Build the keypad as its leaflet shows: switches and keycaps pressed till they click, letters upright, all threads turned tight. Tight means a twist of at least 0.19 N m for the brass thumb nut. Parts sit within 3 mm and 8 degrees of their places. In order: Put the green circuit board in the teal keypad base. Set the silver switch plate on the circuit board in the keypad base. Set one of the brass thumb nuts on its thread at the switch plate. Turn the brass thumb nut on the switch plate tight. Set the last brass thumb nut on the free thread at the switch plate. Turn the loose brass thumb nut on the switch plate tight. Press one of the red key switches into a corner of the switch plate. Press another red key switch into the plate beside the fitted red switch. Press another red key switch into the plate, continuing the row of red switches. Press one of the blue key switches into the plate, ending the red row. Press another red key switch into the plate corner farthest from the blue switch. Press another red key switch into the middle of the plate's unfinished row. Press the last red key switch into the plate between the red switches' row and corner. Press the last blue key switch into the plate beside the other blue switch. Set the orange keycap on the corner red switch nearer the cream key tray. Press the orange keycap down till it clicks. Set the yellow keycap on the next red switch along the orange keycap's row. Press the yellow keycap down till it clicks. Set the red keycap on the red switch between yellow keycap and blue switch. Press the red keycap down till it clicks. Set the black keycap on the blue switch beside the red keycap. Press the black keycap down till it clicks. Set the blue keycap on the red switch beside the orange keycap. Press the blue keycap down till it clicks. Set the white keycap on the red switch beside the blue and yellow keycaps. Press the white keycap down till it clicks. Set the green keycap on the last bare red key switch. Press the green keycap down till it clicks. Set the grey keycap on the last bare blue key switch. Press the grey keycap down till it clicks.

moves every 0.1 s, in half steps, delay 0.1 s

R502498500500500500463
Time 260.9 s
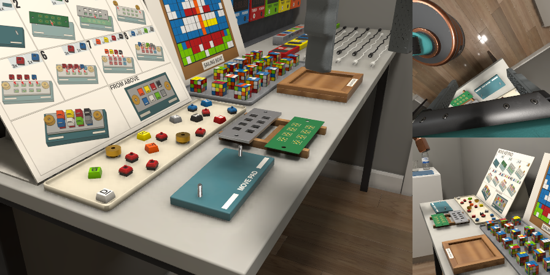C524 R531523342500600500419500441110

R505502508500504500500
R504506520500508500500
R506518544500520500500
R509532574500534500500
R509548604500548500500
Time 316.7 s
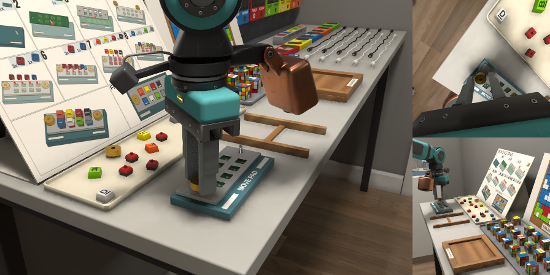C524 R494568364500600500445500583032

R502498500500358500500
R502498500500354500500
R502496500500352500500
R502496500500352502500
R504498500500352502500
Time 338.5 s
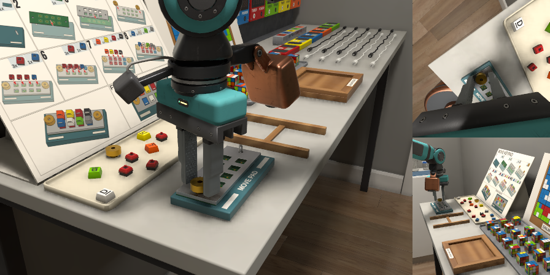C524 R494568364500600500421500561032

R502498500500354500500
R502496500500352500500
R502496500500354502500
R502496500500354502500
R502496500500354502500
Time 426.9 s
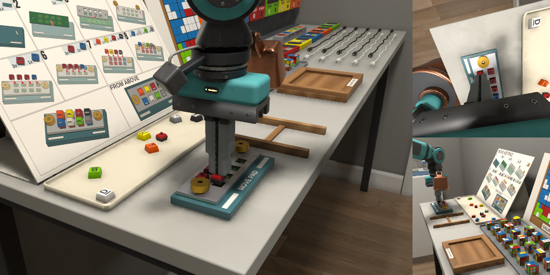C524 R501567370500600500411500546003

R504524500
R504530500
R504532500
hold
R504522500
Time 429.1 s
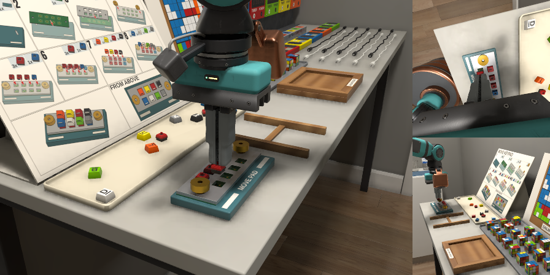C524 R501563370500600500411500546003

hold
R502510500
R504522500
R504526502
R504524502
R502520500
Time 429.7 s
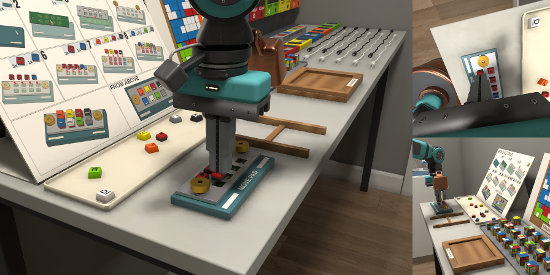C524 R501566371500600500411500546003

R502520500
R502522500
R502524500
R502524500
hold
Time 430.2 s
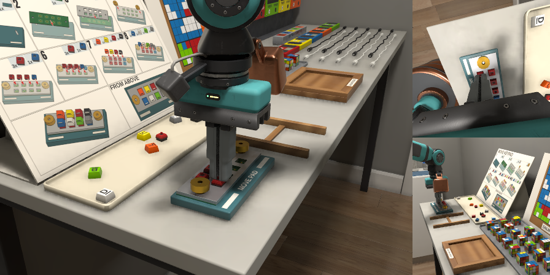C524 R501568371500600499411500546003

R502514500
R502504500
R502498500
R502494500
hold
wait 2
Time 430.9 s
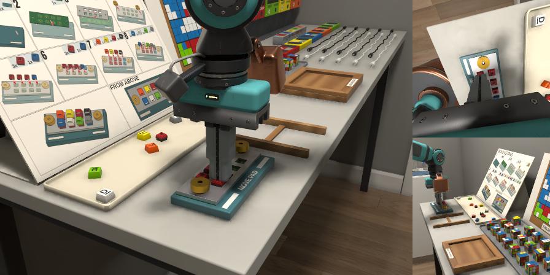C524 R501568371500600500411501546003

R502492500500500502510
R502494500500500500507
R502494500
hold
R502494500
R502488500
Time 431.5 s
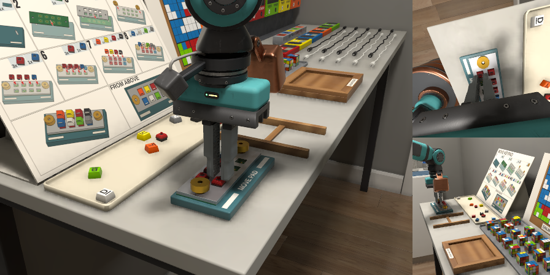C524 R501568371501600500411501546009

R497476510500502502500
R490464525500504502500
R476460550500508502500
R463466576500512500500
R449478601500516500500
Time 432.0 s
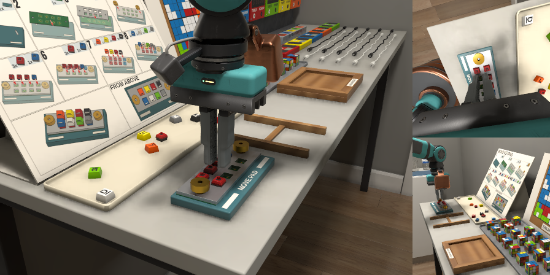C524 R498563375500600500413500549009

R442490616500520500500
R437500626502520500500
R435508630502522500500
R437512626502520500500
R442514618500520502500
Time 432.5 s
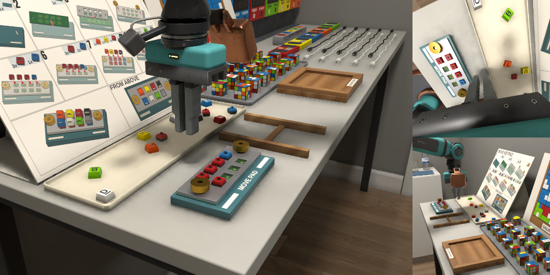C524 R486562399501600500420501560009

R453512599500516502500
R464508573502512502500
R478504546
hold
R497500510
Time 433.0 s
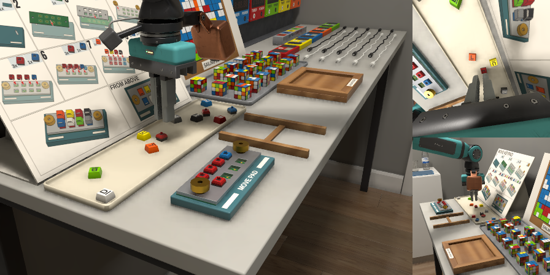C524 R478564415500600500426500567009

hold
hold
hold
R504510498500502500500
R504522498
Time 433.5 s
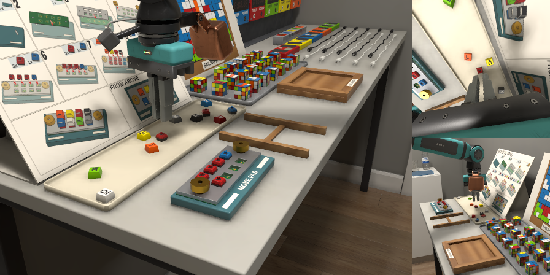C524 R477565416500600500426500567009

R504532498
R502532500
R502524500
R502514500
hold
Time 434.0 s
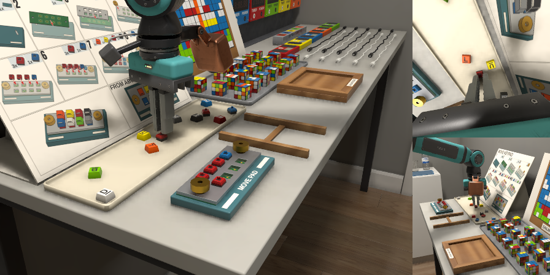C524 R477571416500600500426500568009

hold
hold
R502498500500500500491
hold
hold
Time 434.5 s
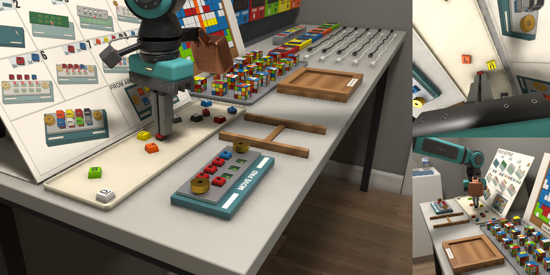C524 R477571416500600500426500568003

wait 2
R502490500
R504480498
R507462493
R515446483500498500500
R528440459500492500500
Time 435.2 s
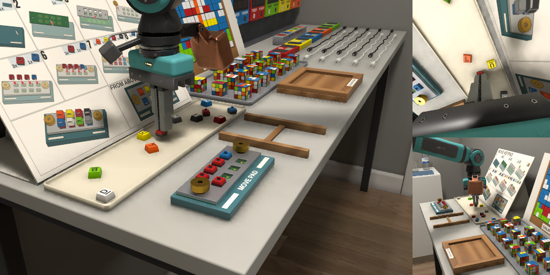C524 R478567415500600500426500567003

R544444434500488500500
R562462408500482500500
R575480391500480500500
R582496380500478500500
R583504378500478500500
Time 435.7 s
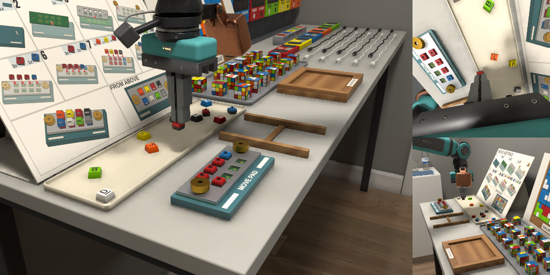C524 R489561398500600501419500559003

R582508382498478500500
R575510393498480500500
R559508416498484500500
R541504440500488500500
R525502466
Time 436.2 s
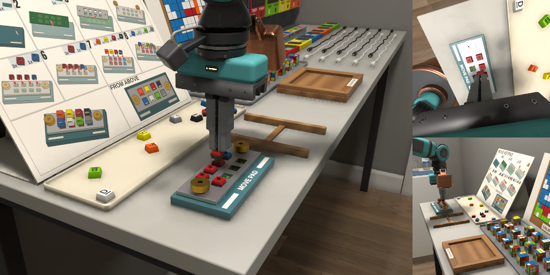C524 R502563378500600501412499548003

hold
hold
hold
hold
R504510500
R504520500
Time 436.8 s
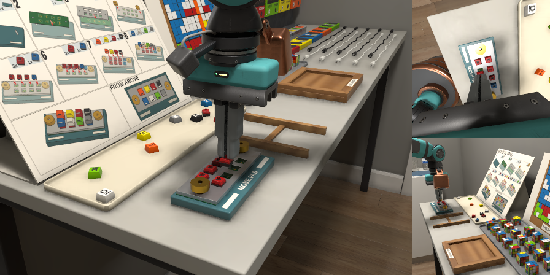C524 R504563376500600501412500547003

R504526500
R502522500
R502520500
R502520500
R504522500
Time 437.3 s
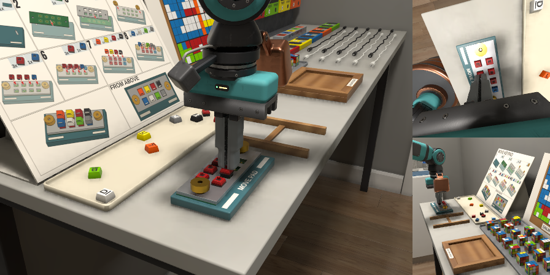C524 R504568376500600501412500547003

R502524498
R504524498
hold
R504514498
R504504498
R504498498
